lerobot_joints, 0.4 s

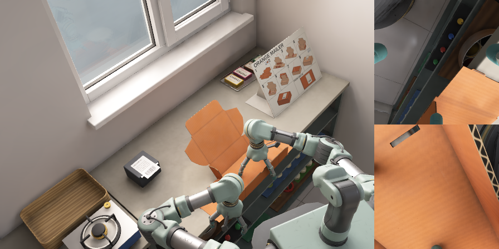R joints 68 14 -64 75 114 -134 -42, 556 -82 17, -5 -2 -100, -81 59 3, 142, tips 0 -83 147, 71 40 147, -72 41 147. L joints 74 38 -79 135 123 -127 43, 357 149 55, 7 2 -100, 12 99 3, 119, tips 0 67 146, 59 -34 147, -58 -34 147. Torso joints 264. Base. Camera -311 405 1291, 70 -17 -70, -35 -93 -13
{"right_j1.pos": 67.9, "right_j2.pos": 14.0, "right_j3.pos": -63.7, "right_j4.pos": 74.5, "right_j5.pos": 114.3, "right_j6.pos": -133.7, "right_j7.pos": -41.7, "right_grip.pos": 100, "right_thumb_x.pos": 0.0, "right_thumb_y.pos": -82.7, "right_thumb_z.pos": 146.6, "right_index_x.pos": 70.9, "right_index_y.pos": 40.4, "right_index_z.pos": 146.8, "right_middle_x.pos": -71.7, "right_middle_y.pos": 41.4, "right_middle_z.pos": 146.6, "left_j1.pos": 73.8, "left_j2.pos": 37.9, "left_j3.pos": -79.0, "left_j4.pos": 135.3, "left_j5.pos": 122.5, "left_j6.pos": -126.8, "left_j7.pos": 42.9, "left_grip.pos": 83, "left_thumb_x.pos": 0.0, "left_thumb_y.pos": 67.3, "left_thumb_z.pos": 146.4, "left_index_x.pos": 58.7, "left_index_y.pos": -33.6, "left_index_z.pos": 147.0, "left_middle_x.pos": -57.9, "left_middle_y.pos": -33.7, "left_middle_z.pos": 146.7, "t1.pos": 263.9, "forward.pos": 0.0, "left.pos": 0.0, "turn_left.pos": 0.0}

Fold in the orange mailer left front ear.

{"right_j1.pos": 67.1, "right_j2.pos": 13.0, "right_j3.pos": -63.9, "right_j4.pos": 71.9, "right_j5.pos": 113.8, "right_j6.pos": -133.8, "right_j7.pos": -43.0, "right_grip.pos": 94, "right_thumb_x.pos": 0.0, "right_thumb_y.pos": -79.8, "right_thumb_z.pos": 147.6, "right_index_x.pos": 68.9, "right_index_y.pos": 39.7, "right_index_z.pos": 147.8, "right_middle_x.pos": -68.7, "right_middle_y.pos": 38.4, "right_middle_z.pos": 147.6, "left_j1.pos": 75.7, "left_j2.pos": 32.3, "left_j3.pos": -80.8, "left_j4.pos": 128.4, "left_j5.pos": 120.3, "left_j6.pos": -127.7, "left_j7.pos": 42.8, "left_grip.pos": 84, "left_thumb_x.pos": 0.0, "left_thumb_y.pos": 68.0, "left_thumb_z.pos": 146.6, "left_index_x.pos": 58.9, "left_index_y.pos": -33.7, "left_index_z.pos": 146.8, "left_middle_x.pos": -58.9, "left_middle_y.pos": -34.2, "left_middle_z.pos": 146.3, "t1.pos": 263.6, "forward.pos": 0.0, "left.pos": 0.0, "turn_left.pos": 0.0}
